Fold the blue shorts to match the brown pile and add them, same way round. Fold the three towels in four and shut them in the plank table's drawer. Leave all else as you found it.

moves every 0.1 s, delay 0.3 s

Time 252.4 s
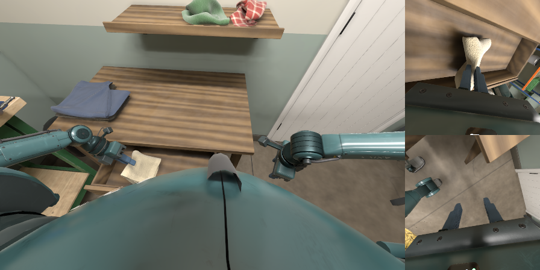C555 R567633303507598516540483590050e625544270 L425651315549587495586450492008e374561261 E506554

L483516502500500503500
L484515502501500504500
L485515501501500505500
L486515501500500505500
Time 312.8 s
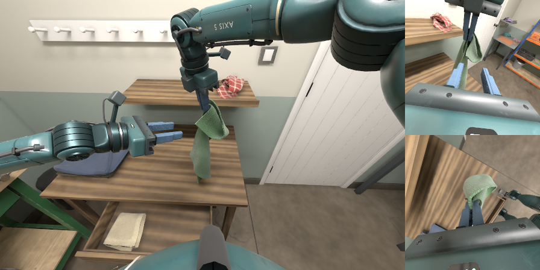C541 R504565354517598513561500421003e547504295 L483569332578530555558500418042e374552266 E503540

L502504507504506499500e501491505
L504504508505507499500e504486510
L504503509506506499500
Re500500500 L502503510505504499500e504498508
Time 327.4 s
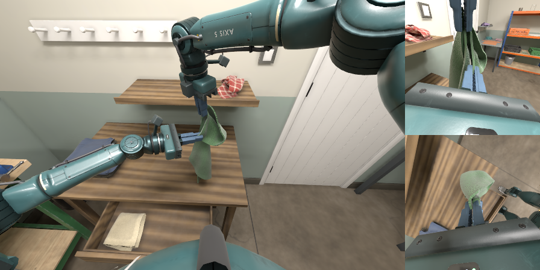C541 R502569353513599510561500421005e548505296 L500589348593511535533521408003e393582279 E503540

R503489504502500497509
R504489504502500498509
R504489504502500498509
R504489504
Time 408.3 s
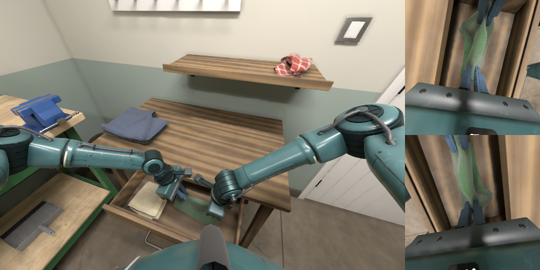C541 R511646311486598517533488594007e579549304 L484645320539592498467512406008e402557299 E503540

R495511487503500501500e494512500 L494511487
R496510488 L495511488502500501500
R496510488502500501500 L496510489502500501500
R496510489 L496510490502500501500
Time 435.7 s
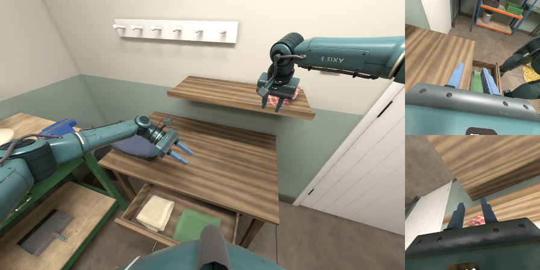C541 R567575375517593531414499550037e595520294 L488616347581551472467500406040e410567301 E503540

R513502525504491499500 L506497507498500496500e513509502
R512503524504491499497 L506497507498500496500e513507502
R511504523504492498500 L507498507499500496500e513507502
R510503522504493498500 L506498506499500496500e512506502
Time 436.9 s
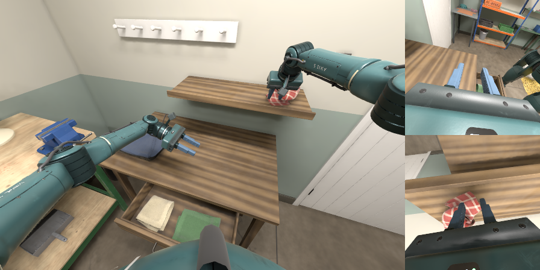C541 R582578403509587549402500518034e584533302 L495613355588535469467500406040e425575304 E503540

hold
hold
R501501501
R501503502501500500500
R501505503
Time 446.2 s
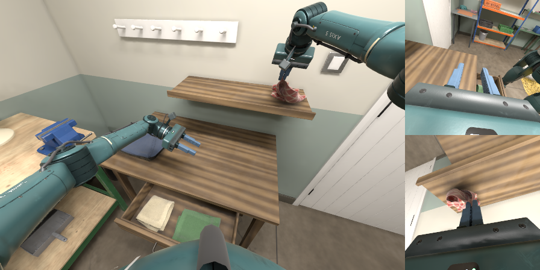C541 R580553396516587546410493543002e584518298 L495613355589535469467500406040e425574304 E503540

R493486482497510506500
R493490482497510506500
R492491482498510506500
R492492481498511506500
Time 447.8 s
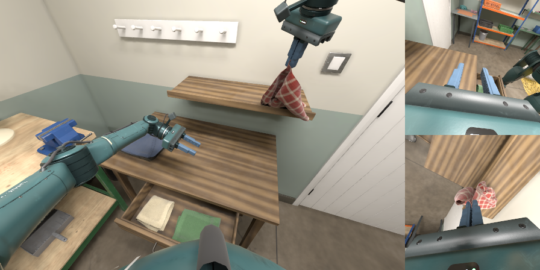C541 R567536365505596528457477587002e595505286 L495613355589535469467500406040e425575304 E503540

R493501487498510506500
R493501487498510506500
R494501488498510505500
R494502489498510505500
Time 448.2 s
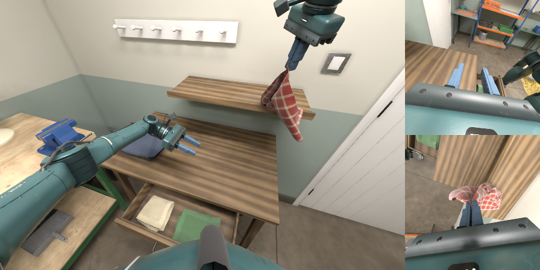C541 R563536360500597525472476593002e598505284 L495613355589535469467500406040e425575304 E503540

R493503489498509505500
R494503490498509505500
R495502490498509505500
R495503491498508505500
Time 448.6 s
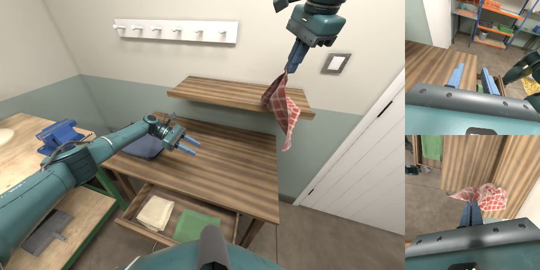C541 R561536354496597522488478597002e601505282 L495613355589535469467500406040e425575304 E503540

R495503491499508505500
R495504492499507504500
R495503492498507504500
R496503493498507504500
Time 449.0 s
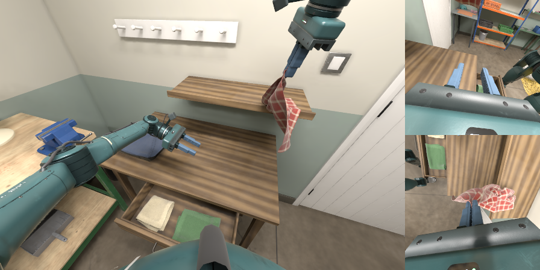C541 R558538351492598520501480598002e603506280 L495613355589535469467500406040e425575304 E503540

R496504494499507504500
R496504495499506503500
R497503495499505503500
R498502497
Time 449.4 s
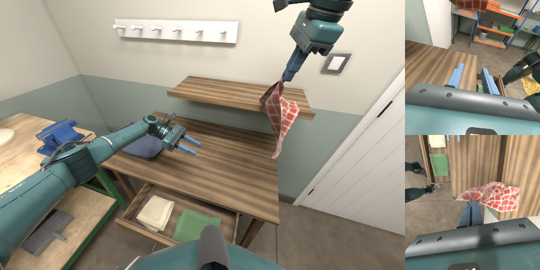C541 R557539347488597519513482598002e606507279 L495613355589535469467500406040e425575304 E503540

hold
hold
hold
hold
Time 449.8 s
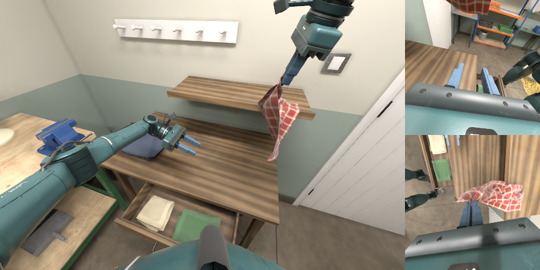C541 R555540346486597519519484597002e606507278 L495613355589535469467500406040e425575304 E503540

hold
hold
hold
hold
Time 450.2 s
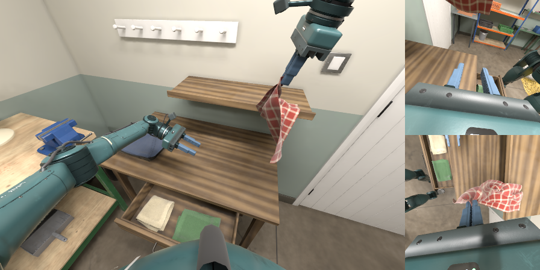C541 R555540346486597519519484597002e606507278 L495613355589535469467500406040e425575304 E503540

hold
hold
hold
hold
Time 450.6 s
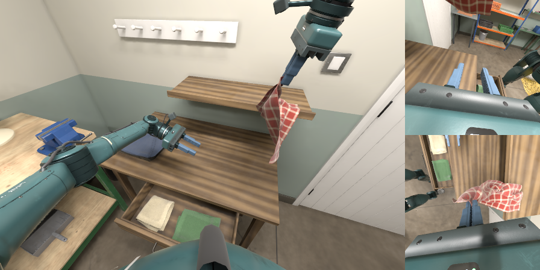C541 R555540346486597519519484597002e606507278 L495613355589535469467500406040e425575304 E503540

hold
hold
hold
hold
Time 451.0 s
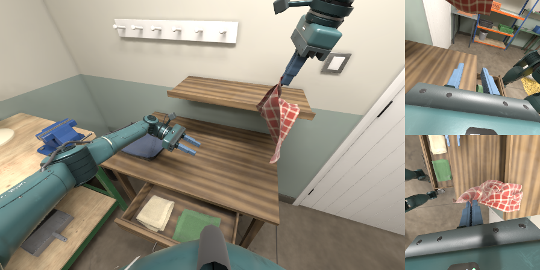C541 R555540346486597519519484597002e606507278 L495613355589535469467500406040e425575304 E503540

hold
hold
hold
L505496494500496499500
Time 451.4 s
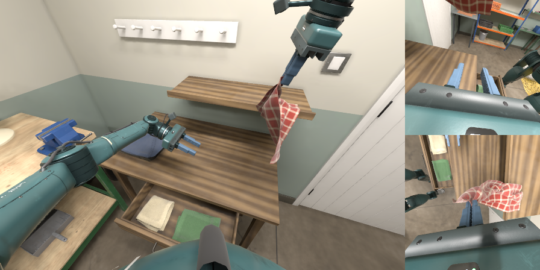C541 R555540346486597519519484597002e606507278 L495613355589535469467500406040e425575304 E503540

L509492488500493499500
L511490484499492498500
L513489483499491498500
L515488481499490498500
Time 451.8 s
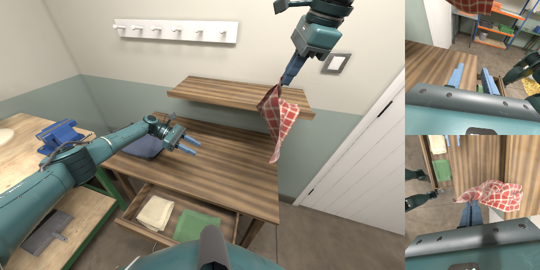C541 R555540346486597519519484597002e606507278 L497612354590534472470500405040e418576301 E503540

L517486480500489497500
L519486479500488497500
L521487479500488497500e482498489
L523488479499487497500
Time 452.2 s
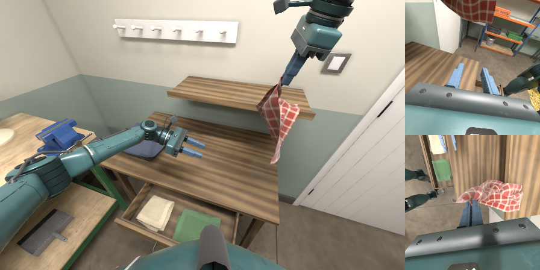C541 R555540346486597519519484597002e606507278 L503608347594532485484500401040e407577294 E503540

L525488481500487497500
L526489482500487497500
L527489483500486497500
L529490484500486498500
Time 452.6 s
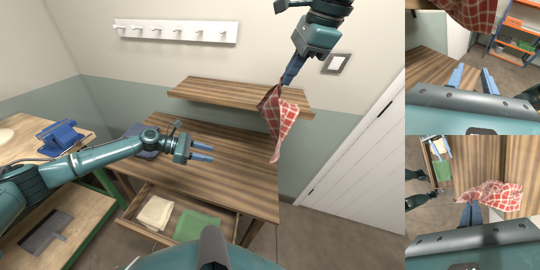C541 R555540346486597519519484597002e606507278 L512602338596528502502500400040e401576291 E503540

L530489485500487497500e520448533
L529491486500487497500e532447534
L528495488500487499500e539458529
Re499497498 L527496489501487500500
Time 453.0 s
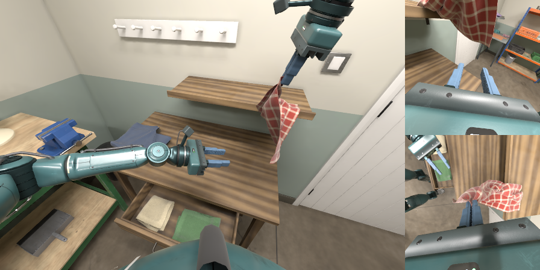C541 R555540346486597519519484597002e606507278 L524598331595524521522500402040e405563299 E503540

L527496490501487500500
L526496490501488499500
L525497490500490499500
L523497492500491499500
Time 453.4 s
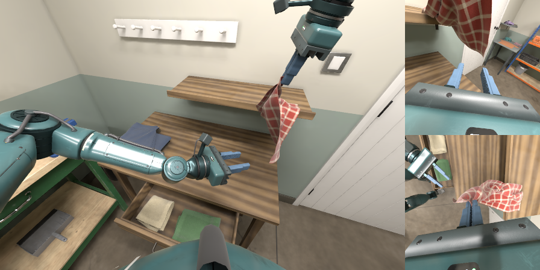C541 R555540346486597519519484597002e606506278 L536594325590521538539500408040e422550309 E503540

L520497494501492499500
L512498496
hold
hold
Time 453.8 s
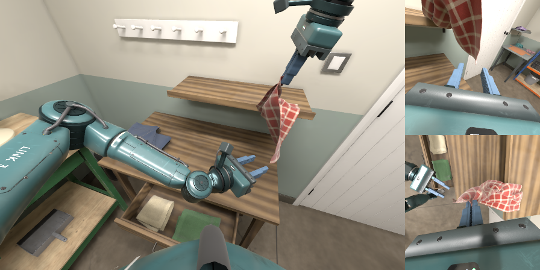C541 R555540346486597519519484597002e606506278 L547593322584520551552500415040e437551312 E503540

hold
L504501503
L509501506
L513501508
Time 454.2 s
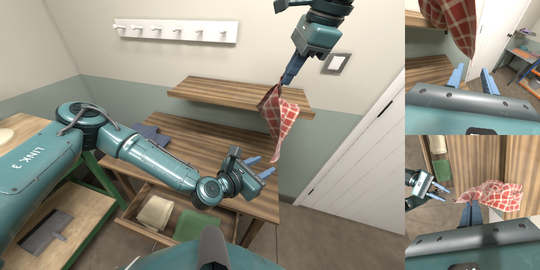C541 R555540346486597519519484597002e606506278 L549593321582519553554500416040e438551312 E503540

L514502509500500500497
L515502509
L514501509
L513501508
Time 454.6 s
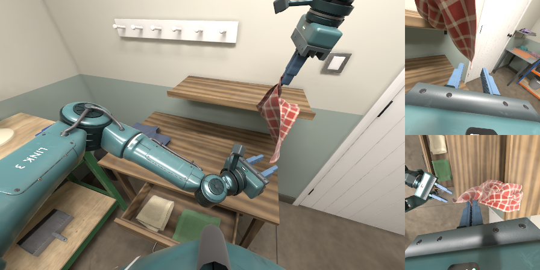C541 R555540346486597519519484597002e606506278 L553593324582519553554500416040e442552312 E503540

L510502507
L506501504
hold
hold
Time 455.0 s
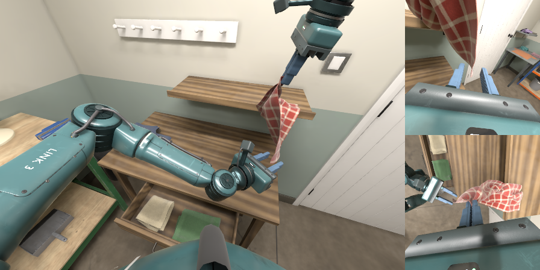C541 R555540346486597519519484597002e606506278 L559594328583519553554500416037e447553312 E503540

L500500500500500500463
hold
hold
hold
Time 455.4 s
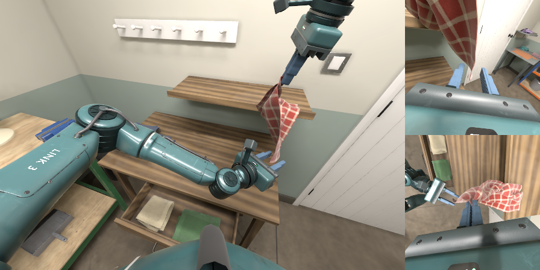C541 R555540346486597519519484597002e606506278 L559594328583519553554500416033e447553312 E503540

hold
hold
hold
hold
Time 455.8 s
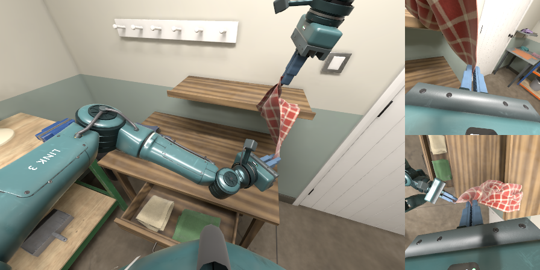C541 R555540346486597519519484597002e606506278 L559594328583519553554500416002e447553312 E503540

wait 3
R500500499501501501500 L496500501499501501500
R500500499501501502500 L493500502499502503500
R500500499501501502500 L491500502498503503500
R500500499501500502500 L491500501498504503500e492484501
R500500499502500503500 L490500502498505504500e493477501
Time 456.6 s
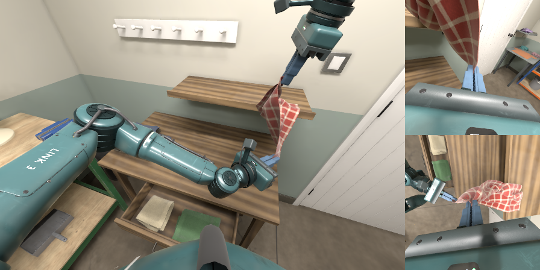C541 R555540345485597520520483597002e607507277 L558594329583521552553500415002e446551312 E503540

R500500498502501503500 L489498503499505505500e496472500
R500500498502501503500 L488498503498505505500e494474499
R500499498502501503500 L487498503498505504500e492477498
R500499497502501503500 L486497503498505505500e487482498
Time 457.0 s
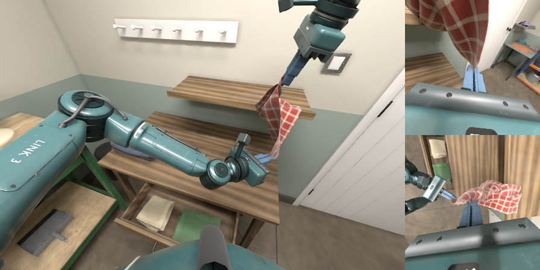C541 R555540345481596522521482596002e609508276 L554594329585527546547501412002e442543313 E503540

R500499497502501503500 L486496502498505505500e488481497
R499500497503500504500 L486495502497505505500
R500501497503500504500 L485496502497506505500
R500500497502501504500 L484494504498506505500e488478494
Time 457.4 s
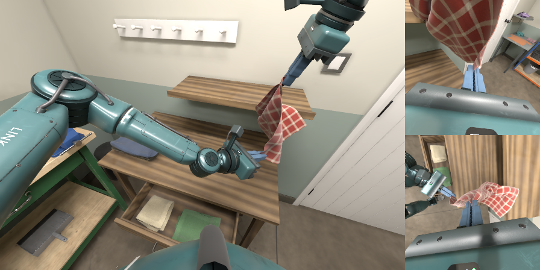C541 R555540344478594526523480595002e612509274 L548593330586534539541501409002e438534312 E503540

R499500496502501504500 L483494504498506506500e490476493
R499500495503501504500 L483494504497506506500e488479493
R500499495503501504500 L482494503497507506500e486484493
R499500495502500504500 L481493504498507507500e486484492
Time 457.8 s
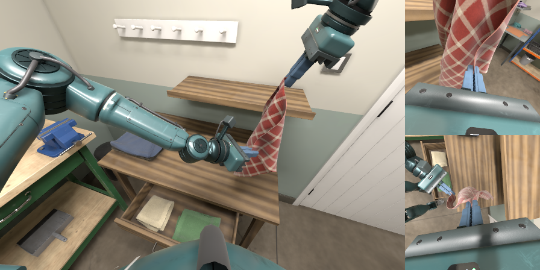C541 R555540342472592529524478594002e615511271 L541590332586542531533501406002e433525309 E503540

R499500495502500504500 L480491504499508509500
R499501494503500504500 L479489504499508509500
R499500494503500504500 L479488504499508509500
R498501493502500505500 L478487505499508510500e481497493
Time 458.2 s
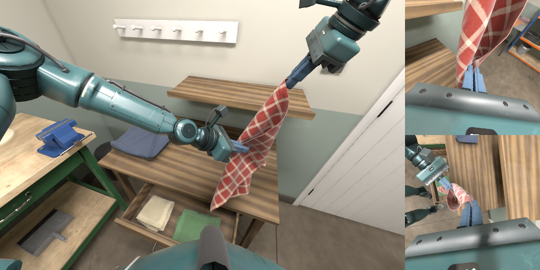C541 R555540340467589533526475593002e619513268 L533587333583552520524501403002e427518306 E503540

R498501493502500505500 L478485505499508510500e480500493
R498502492503500504500 L477485505499508510500e481503494
R498501491503500504500 L477483504499508509500e484504495
R498501491502500505500 L477483504499508509500e487504496
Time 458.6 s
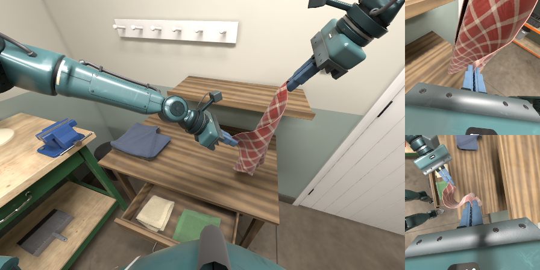C541 R554541337462585536528474592002e622516264 L524582335577563511512502401002e419516303 E503540

R498502492502499505500 L478483504499508509500
R497502492502499504500 L480483503499508510500
R497501492503500504500 L482482503500508510500
R497501492502500504500 L482483503503507509500
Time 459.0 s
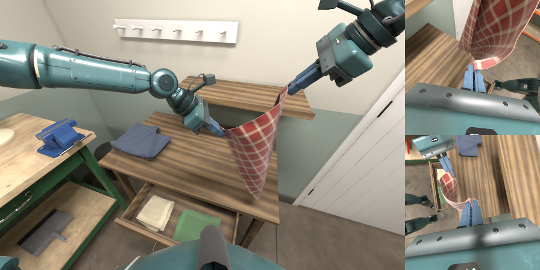C541 R553541334456581539529472591002e626519260 L514575337568573501501501400002e413517300 E503540

R497501493502500504500 L483483503506505509500
R495501493501499503500 L484483504508504509500
R495501493501499503500 L485483504509504508500e500481489
R496502493501499503500 L485483503509503508500
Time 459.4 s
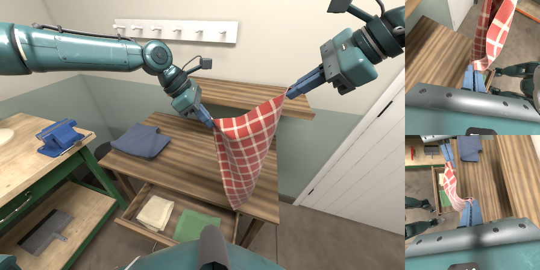C541 R552542330451577541530471591002e628522257 L506567338558582499491504400002e413512298 E503540

R496502493502500503500 L485483503509503508500
R495501493502500503500 L486483502508503508500
R495501494501499503500 L487483502508504508500
R495501494501499503500 L489483502508504507500
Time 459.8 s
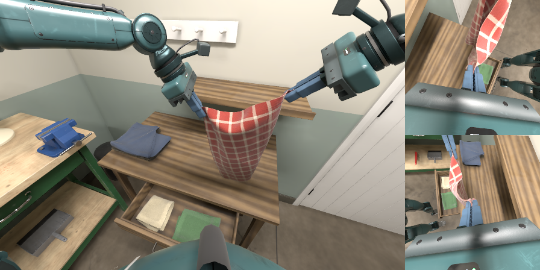C541 R550542328448574542531470590002e629524255 L500560340548588507485516402002e412504293 E503540

R496501494501499503500 L490484502508503507500
R495501494501500503500 L490485501507502507500
R495502494501500502500 L490485501506503506500e501487490
R495501495501500502500 L491485501506503506500e501488490
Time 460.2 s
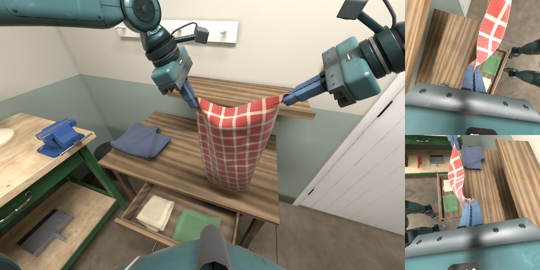C541 R548543325444571543531470590002e631525253 L495552340538591515478525406002e412500290 E503540

R496501495501499502500 L492486501506502506500
R496501496501499502500 L493487500506502505500
R496501496501500502500 L494488500505502504500
L496493500503501503500
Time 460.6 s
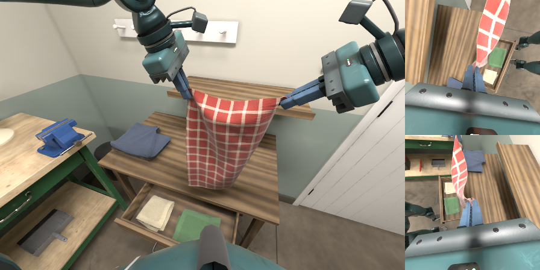C541 R546543323442569544531470590002e631527251 L491546341531593522473531409002e413495286 E503540

hold
hold
hold
hold
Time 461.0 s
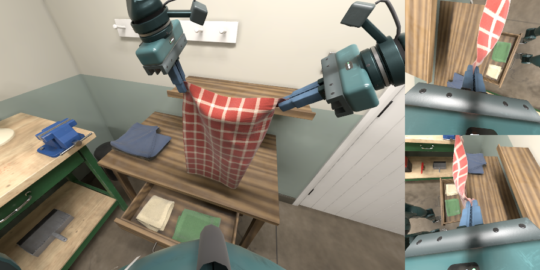C541 R545544322441567544532469590002e632527251 L489543341527593526470534411002e413493284 E503540

hold
hold
hold
hold
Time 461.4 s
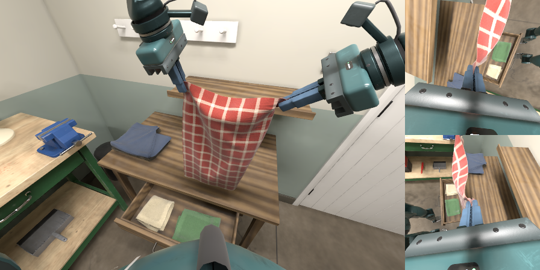C541 R545544322441567544532469590002e632527251 L489543341527593526470534411002e413493284 E503540

hold
hold
hold
hold
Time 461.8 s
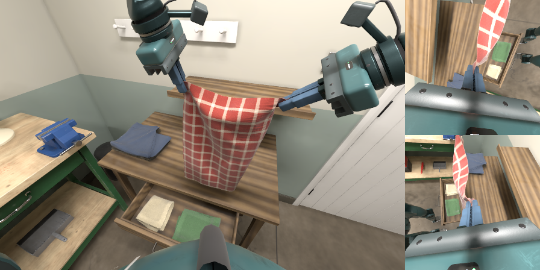C541 R545544322441567544532469590002e632527251 L489543341527593526470534411002e413493284 E503540

hold
hold
hold
hold
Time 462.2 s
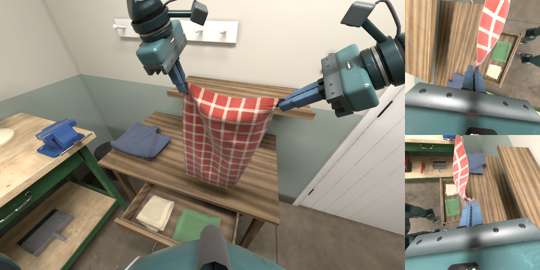C541 R545544322441567544532469590002e632527251 L489543341527593526470534411002e413493284 E503540

hold
hold
hold
hold
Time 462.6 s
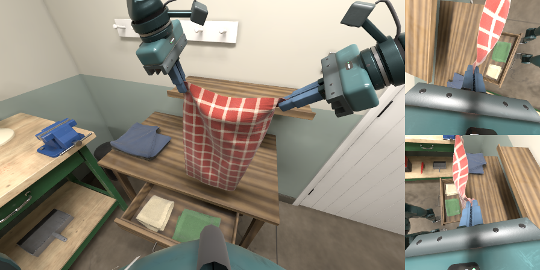C541 R545544322441567544532469590002e632527251 L489543341527593526470534411002e413493284 E503540

hold
hold
hold
hold
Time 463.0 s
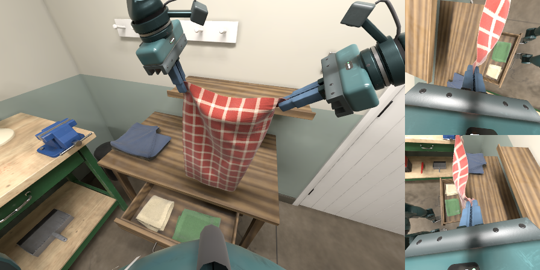C541 R545544322441567544532469590002e632527251 L489543341527593526470534411002e413493284 E503540

hold
hold
hold
hold
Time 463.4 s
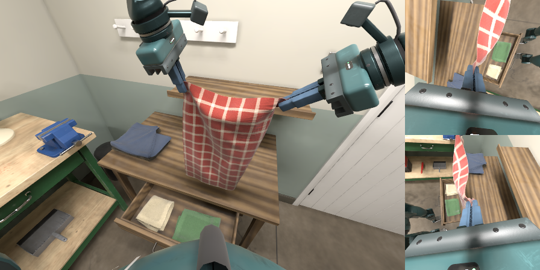C541 R545544322441567544532469590002e632527251 L489543341527593526470534411002e413493284 E503540

hold
hold
hold
hold
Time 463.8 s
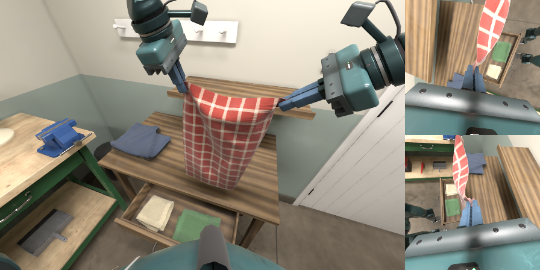C541 R545544322441567544532469590002e632527251 L489543341527593526470534411002e413493284 E503540

hold
hold
hold
hold
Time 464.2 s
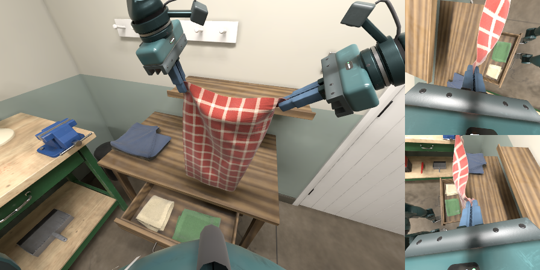C541 R545544322441567544532469590002e632527251 L489543341527593526470534411002e413493284 E503540

hold
hold
hold
hold
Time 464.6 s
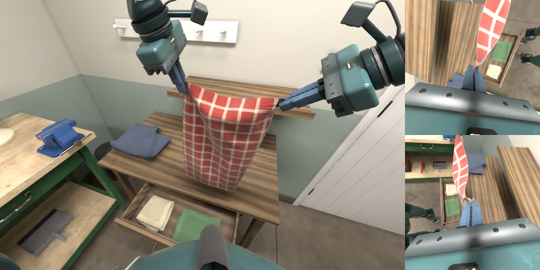C541 R545544322441567544532469590002e632527251 L489543341527593526470534411002e413493284 E503540

hold
hold
hold
hold
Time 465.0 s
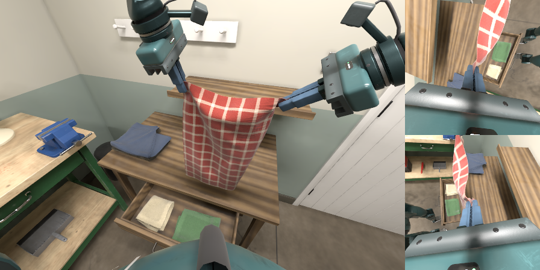C541 R545544322441567544532469590002e632527251 L489543341527593526470534411002e413493284 E503540

hold
hold
hold
hold
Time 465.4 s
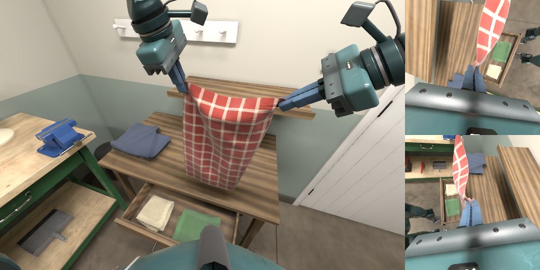C541 R545544322441567544532469590002e632527251 L489543341527593526470534411002e413493284 E503540

R501506500499500501500 L500506501499501501500
R501512501498500502500 L499512502497501502500
R501517501496500503500 L499517503496500503500
R502519502495499503500 L500519503495500503500e508503508
R502521501495499503500 L500521502494500504500
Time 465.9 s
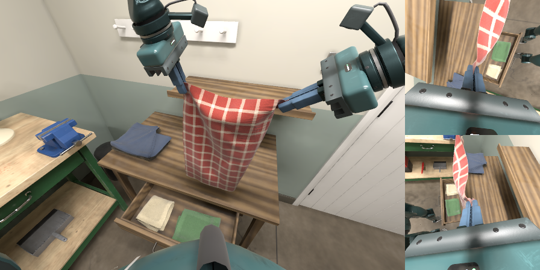C541 R545546322440567543532471590002e632528251 L489546341526594524469532410002e413494286 E503540

R502522501495500503500 L500522502494500504500
R502523501495500503500 L499523503494500504500
R502522502495500503500 L499522504495500504500
R502521502495500503500 L499521503495500504500
